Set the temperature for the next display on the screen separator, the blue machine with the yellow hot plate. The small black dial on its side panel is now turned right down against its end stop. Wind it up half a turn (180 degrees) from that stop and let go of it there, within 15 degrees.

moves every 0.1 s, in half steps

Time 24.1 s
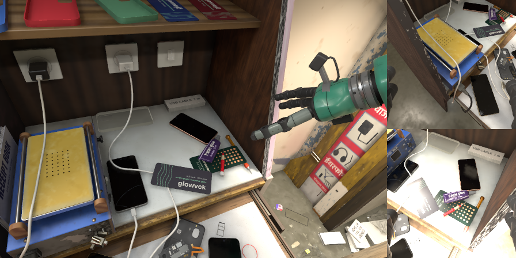C542 R549573344441572537555502584126t500425646i512574647m488574647e623482284 L430563270527568568592501462126t500575645i512426647m488426647e448485182

hold
R492500498500496502500t500506500i500494500m500494500
R480504491500490502500t500512500i500489500m500489500
R467508486502484504500i500489500m500489500
R455512484502478506500t500510499i500489499m500489499
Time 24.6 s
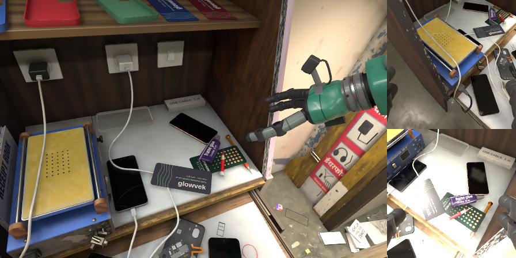C542 R544574342436570532547503588109t500436646i512563647m488563647e624484286 L430563270527568568592501462126t500575645i512426647m488426647e448485182

R443516485504472508500t500507500i500489500m500489500
R433518487504470508500t500506500i500489500m500489500
R424520492506468510500t500505500i500488500m500488500
R416524498508468510500t500506500i500489500m500489500
R408528506510470510500t500507500i500489500m500489500
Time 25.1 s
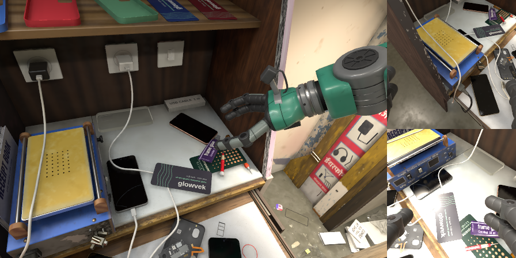C542 R523580340424563515520501598084t500445646i512546647m488546647e622496304 L430563270527568568592501462126t500575645i512426647m488426647e448485182

R403530509512470511500t500508500i500488500m500488500
R401536517514472511500t500509500i500488500m500488500
R401538523516476509500t500509500i500488500m500488500
R401542523516480507500t500509500i500488500m500488500
R403540527518486507500t500509500i500488500m500488500
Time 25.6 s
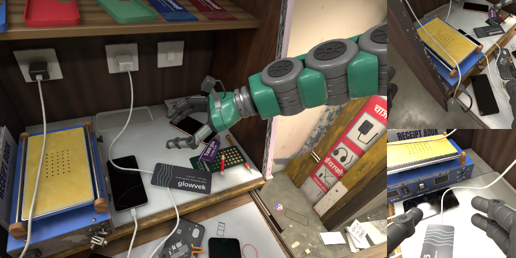C542 R496590345418557503497489599055t500458646i512530647m488530647e606514324 L430563270527568568592501462126t500575645i512426647m488426647e448485182

R407544526518490505500t500510500i500494500m500494500
R413544526520492503500t500512500i500495500m500495500e417548524
R419544520520494501500t500512500e417538514
R425544519520498499500t500501499e422536506
R435538513518502497500t500509498i500491498m500491498e432532499
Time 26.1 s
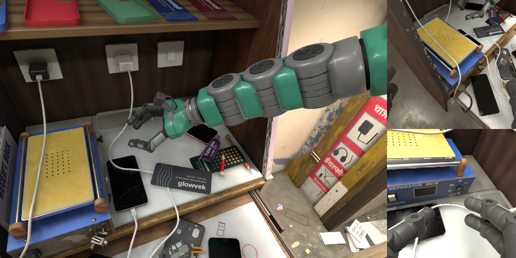C542 R474602350417555507490473596036t500470646i512523647m488523647e584527330 L430563270527568568592501462126t500575645i512426647m488426647e448485182

R445534513518504497500t500504500i500499500m500499500e440528495
R456528508514502497500t500508498i500495498m500495498
R466522500510502496500t500517495i500490497m500490497
R480512501508502498500t500500501i500503500m500503500
R492504502t500497502
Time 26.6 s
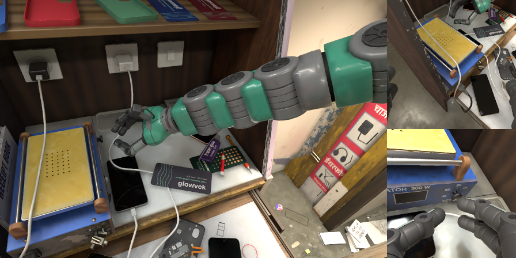C542 R465608352418556513490464593017t500482644i512516645m488516645e572532329 L430563270527568568592501462126t500575645i512426647m488426647e448485182

hold
hold
R500500500t500501500i500501501m500501501
R494506502502500502500
R488512505506498504500
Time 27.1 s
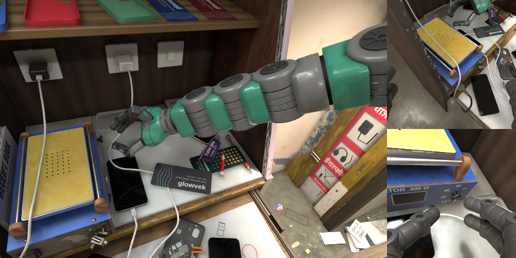C542 R464609352418555514490462592028t500478645i512522647m488522647e572534329 L430563270527568568592501462126t500575645i512426647m488426647e448485182

R488514509508498504500t500503499i500498499m500498499
R488514509508500504500t500508497i500494498m500494498
R488516507510500504500t500501500i500499500m500499500
R486518509512498505500t500504499i500496499m500496499
R483520511514498507500t500497502i500501501m500501501
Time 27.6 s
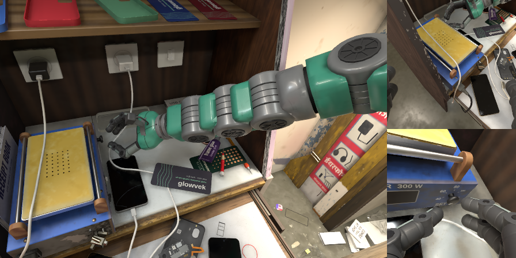C542 R460613355415551517490454588020t500482644i512519646m488519646e568538329 L430563270527568568592501462126t500575645i512426647m488426647e448485182

R482518509514498509500t500501500i500498500m500498500e480522507
R482516507514496509500t500497501i500501501m500501501e478518507
R484514509516496507500e482522503
R486512507516498507500e488528499
R488510503514498507500e492526498
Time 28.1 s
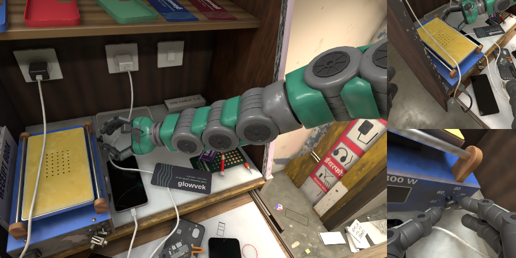C542 R456617357412542521491442581022t500480645i512519647m488519647e563544330 L430563270527568568592501462126t500575645i512426647m488426647e448485182

R490506502512498507500t500501500i500498500m500498500e494522500
R490502500510498506500t500504500i500495500m500495500e494516500
R492502498510498504500e494512502
R494504498508498504500t500504500i500495500m500495500
R496502500506500502500t500504500i500498500m500495500
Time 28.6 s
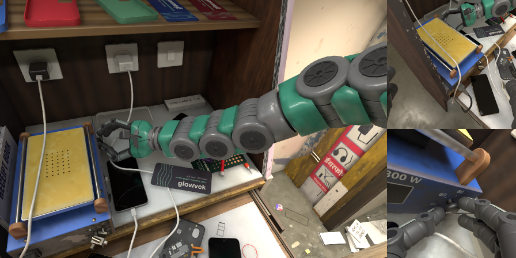C542 R454617357410536522493435576014t500484645i512516647m488514647e561548330 L430563271527568568592501462126t500575645i512426647m488426647e448485182

R496500500502500500500t500501500i500497499m500498499e492496502
R498500500496500500500t500506498i500493497m500496498e486484507
R498500500490500498500t500510496i500489496m500494497e477472511
R498500500484500495500t500508496i500491496m500495498 L500500500
R500498500476500493500t500503498i500495498m500501500
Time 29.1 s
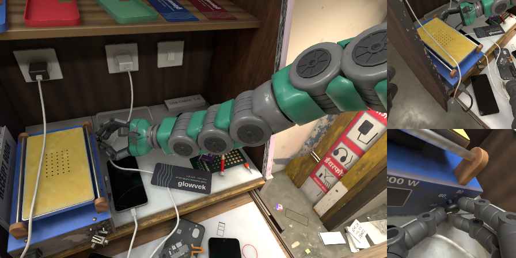C542 R453617357411540519491442581009t500486644i512515646m488508644e557543332 L430563270527568568592501462126t500575645i512426647m488426647e448485182

R500498500468500491500m500502501
R500498502462500490500
R502498502461500488500t500504499i500494498e460456506
R502498502459500488500e466466506
R500498502459502488500t500504499i500492498m500499500e468474506
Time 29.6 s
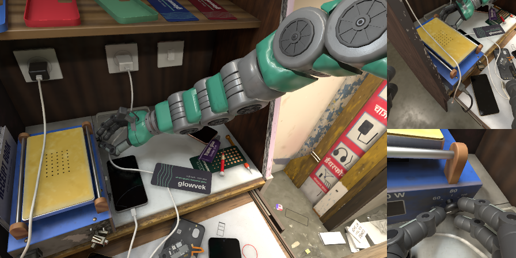C542 R453617357415553502486474596010t500485644i512515646m488510645e547531334 L430563270527568568592501462126t500575645i512426647m488426647e448485182

R500500500461502488500t500507498i500492498m500497499e470482509 L500500500
R500500502463502488500t500503499i500494498m500499500
R500500500468502491500t500504499i500492498
R502502500476502493500i500493498m500499500
R500502500486502497500t500502499i500497499m500500499
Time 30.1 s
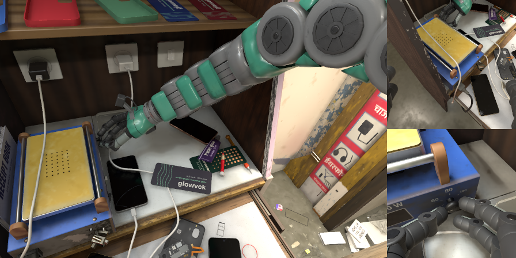C542 R454617356421560488487502599008t500487644i512516647m488509645e541528336 L430563270527568568592501462126t500575645i512426647m488426647e448485182

Rt500499500i500499500m500500499
R498500502t500497500i500500499m500502500
Rt500496501i500501500m500503501
Ri500502500m500504501
Rt500497500i500503500m500504500
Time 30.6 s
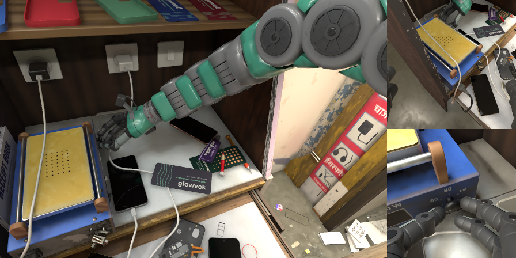C542 R454617356421560488487504599014t500484645i512519647m488511645e540529336 L430563270527568568592501462126t500575645i512426647m488426647e448485182

Rm500503500
Rt500498500i500501500
Rt500498500
Ri500499500
R502498500512500505500
R504500502528498509500t500498501
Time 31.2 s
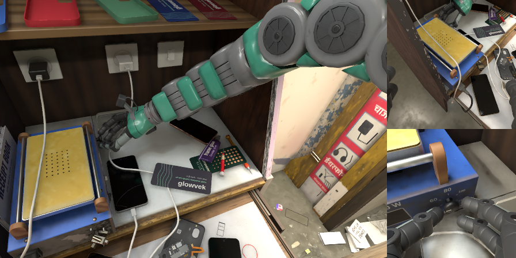C542 R454617357419558491487497599018t500482644i512520647m488513645e541529336 L430563270527568568592501462126t500575645i512426647m488426647e448485182

R502502500537498512500m500503501
R502504496539498512500m500505501e527512489
R500504496540498510500t500499501e525516489
R500502498540498510500m500504501e524520491
R500502496540500510500e528530493
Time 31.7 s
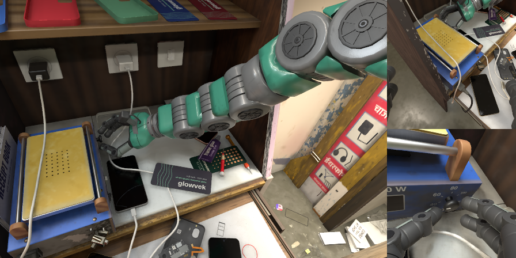C542 R454618357413549510488461591022t500480646i512520647m488518646e549532334 L430563270527568568592501462126t500575645i512426647m488426647e448485182

R498500498539500512500e534540496
R496500498539498512500t500504500i500496500m500498501
R496502498532500507500t500505500i500494500m500496501
R496502498522500505500t500505500m500495500
R496502498514500505500t500505500i500494500m500494500
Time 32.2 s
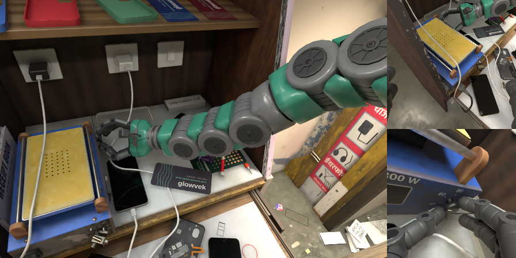C542 R453617357410537522492437577015t500484646i512516647m488515647e556543332 L430563271527568568592501462126t500575645i512426647m488426647e448485182

R496500498508500502500t500503499i500497499m500497499
Rt500507497i500492497m500495498
R498500500496498498500t500512494i500488494m500492496
R498500500488498497500t500512494i500487494
R500498500482500495500t500510496i500487495m500495498
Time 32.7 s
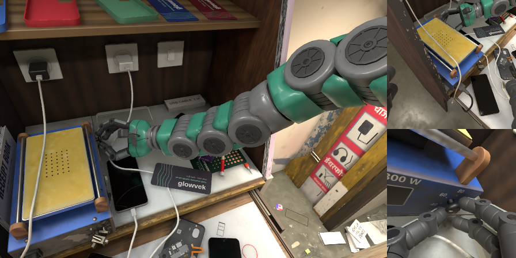C542 R453618357410539520491440579007t500487644i512517647m488507643e555542332 L430563270527568568592501462126t500575645i512426647m488426647e448485182

R500496500474500493500t500505498i500490497m500501501
R500496502468500491500t500503500i500491498m500503502
R500496502465500488500t500506498i500491497m500502501
R500496502461502488500t500505498i500491497m500502500
R500498502459502488500t500506498m500501500
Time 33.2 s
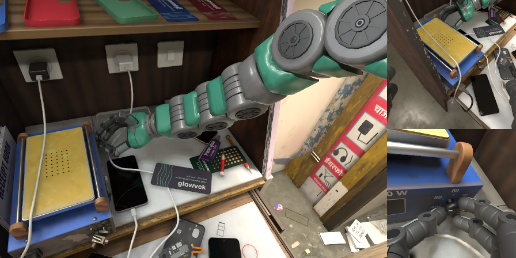C542 R453617357415552506487468594009t500486645i512516647m488508644e547531333 L430563270527568568592501462126t500575645i512426647m488426647e448485182

R500498504459502488500t500505498i500492497
R500500502461502488500t500507497i500491497
R500500500462502490500m500499500
R500500500470502493500i500490497
R500502498478502493500t500505498i500491497
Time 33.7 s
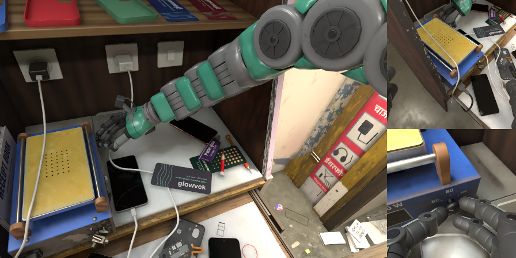C542 R453617356420559489486500599008t500487645i512517647m488508644e539528334 L430563270527568568592501462126t500575645i512426647m488426647e448485182

R500502500488502495500m500501500
R500500500t500505498i500488496m500499500
Rt500507498i500487496
Rt500508497i500486495m500497499
Rt500509497i500485495m500497499
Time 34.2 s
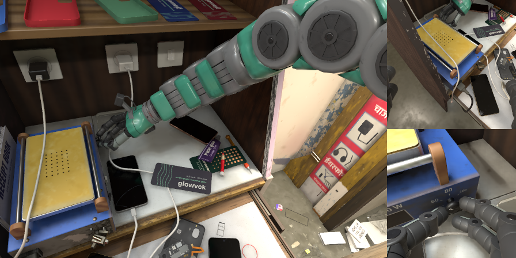C542 R453617356421560487487504599007t500488645i512517647m488507644e539528335 L430563270527568568592501462126t500575645i512426647m488426647e448485182

Rt500507497i500488496
R500500502500498502500t500502499i500496499m500501500
R498500504504498502500t500499500i500501500m500502501
R500500504516498507500t500498500m500504501
R504500504529498511500t500498500i500502500m500504501
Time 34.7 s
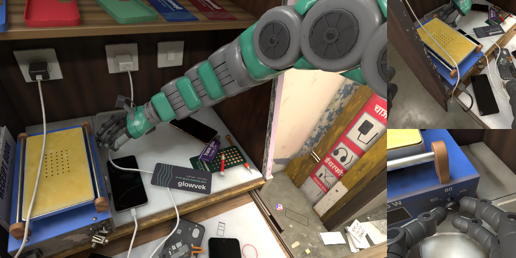C542 R453617357419558490485496599010t500485645i512518647m488508644e540529335 L430563270527568568592501462126t500575645i512426647m488426647e448485182

R502498502539498512500t500498500i500503500m500504500
R500500500541500512500t500496500i500504500m500507501
R498502498541500512500t500496500i500502499m500508501e530518493
R500504498541498512500t500495500i500500499m500507501e534530498
R498504496543498512500t500496500m500505501e540542498
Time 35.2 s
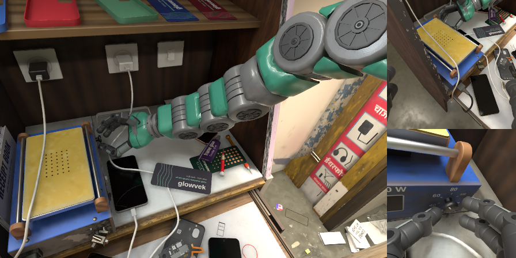C542 R453617357412547510487457590022t500479645i512520647m488517646e548532334 L430563270527568568592501462126t500575645i512426647m488426647e448485182

R498502498543500512500t500500501i500498500m500501501e542550496
R498502496536500510500t500504500i500495500m500497501
R496502496526500507500t500506500
R496500498518500505500t500505500i500495500m500495500
R496500498510500502500t500504500i500498500m500495500
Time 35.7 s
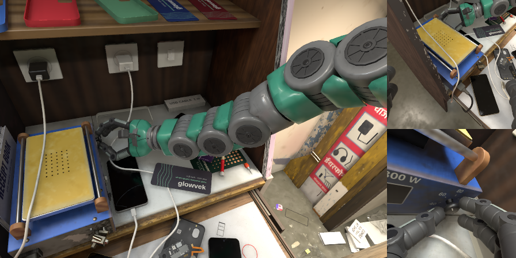C542 R453617357410537521491436576014t500484645i512517647m488514647e556543333 L430563270527568568592501462126t500575645i512426647m488426647e448485182

Rt500499500m500499500
R496500500498500500500t500504498i500495498m500497498
R496498500492498500500t500509496i500490496m500494497
R496498500486498497500t500513495i500488495m500491496
R496498500478500493500i500489496
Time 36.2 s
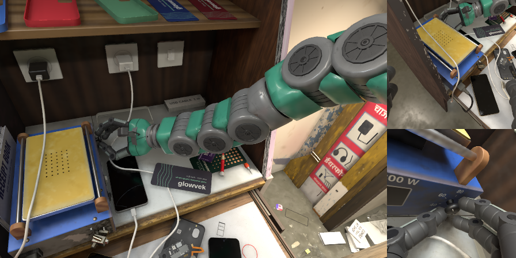C542 R452618357410540518490441580008t500487644i512516646m488506644e554542333 L430563270527568568592501462126t500575645i512426647m488426647e448485182

R498496500470500491500i500488496
R500494502466500490500t500510496
R500494502463500488500t500509496
R500496502461500488500m500500501
R500496502461502488500t500510496
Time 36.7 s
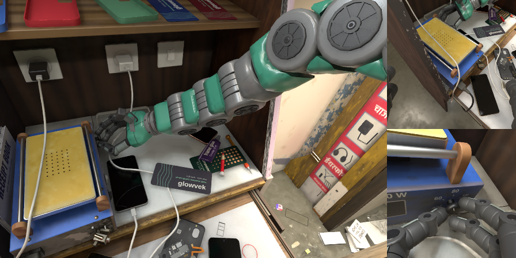C542 R452617357414551505486468594006t500487644i512517647m488504643e545531333 L430563270527568568592501462126t500575645i512426647m488426647e448485182

R500498500461502488500
R500498500465502488500i500485495m500498499
R500498500470502491500i500483494
R500498500476502493500t500506498i500486495m500499500
R500500500486500495500t500502499i500493498m500501500
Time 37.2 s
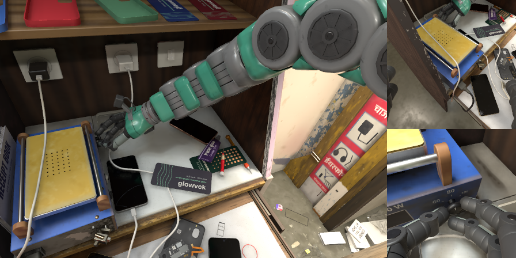C542 R452617357420559489485499599005t500489644i512518648m488503643e539529335 L430563270527568568592501462126t500575645i512426647m488426647e448485182

Rt500499500i500499500m500502501
Rt500499500i500501500m500502501
Rt500498500i500502500m500503501
Rt500497500i500502499m500503500
Rt500496500i500504499m500505500
Rt500493500i500503499m500510501
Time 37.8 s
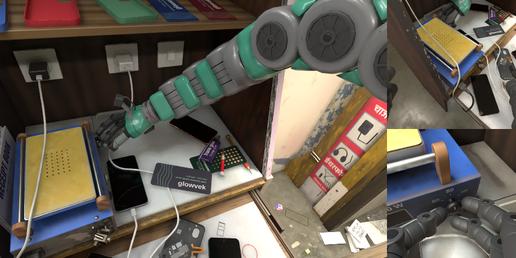C542 R453617356420559488485500599010t500486644i512520647m488506644e539529335 L430563270527568568592501462126t500575645i512426647m488426647e448485182

Rt500492501i500500499m500511502
Rt500491502i500498500m500510503
Rt500492502i500497500m500506502
R500500500510500504500t500492502
R502500502526500509500t500493502
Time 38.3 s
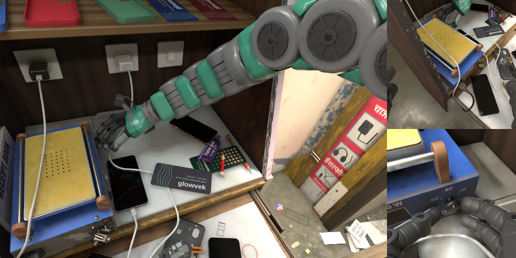C542 R453617357420559489485497599023t500479644i512520647m488518646e539529335 L430563270527568568592501462126t500575645i512426647m488426647e448485182

R502500500535498512500t500494502m500501500
R502504498541498512500
R500506498543500512500t500499501e530520493
R498506496543500512500t500500501e534530496
R498504494541500512500t500502500
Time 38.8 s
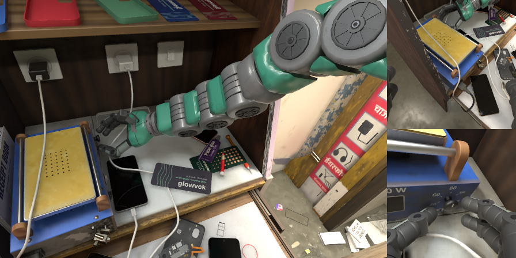C542 R453617357413548509487460591027t500475646i512520647m488519646e547532333 L430563270527568568592501462126t500575645i512426647m488426647e448485182

R498504496541500512500i500499500m500499500
R496504498534500510500t500508499i500495500m500496500
R496502498526500507500t500512499
R496500498518500505500t500506499i500495500m500496500
R496500498510500502500t500506500i500499500m500495500
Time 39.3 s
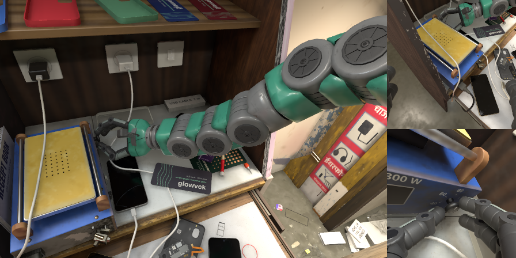C542 R452617357410537520491437577016t500484646i512517647m488516646e555543332 L430563270527568568592501462126t500575645i512426647m488426647e448485182

Rt500501500
R498500498498500500500t500505498i500496498m500498499
R498500498492500498500t500509496i500491497m500496498
R498500500486498495500t500513494i500487495m500493496
R500498502478498493500
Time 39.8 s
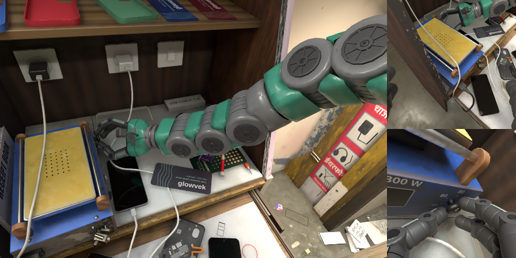C542 R452617357410539519490439579009t500487644i512517647m488510645e553541333 L430563270527568568592501462126t500575645i512426647m488426647e448485182

R500498502470500491500i500486495m500495498
R498498502464502490500
R500496502463502488500
R500498504461500488500
R500498504461502488500
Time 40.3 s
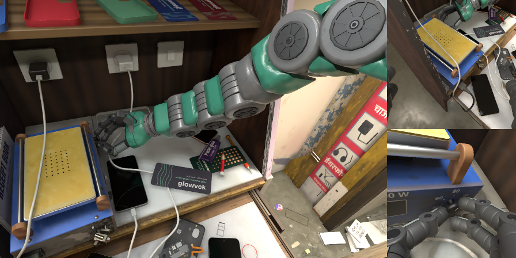C542 R452617357414551504486468594006t500488644i512516647m488505643e544531333 L430563270527568568592501462126t500575645i512426647m488426647e448485182

R500500502461502488500
R500500502465502488500i500488496
R500500502470502491500t500507498i500490497m500503502
R500502500476502493500m500502501
R500502502486502495500t500503499i500495498m500501500
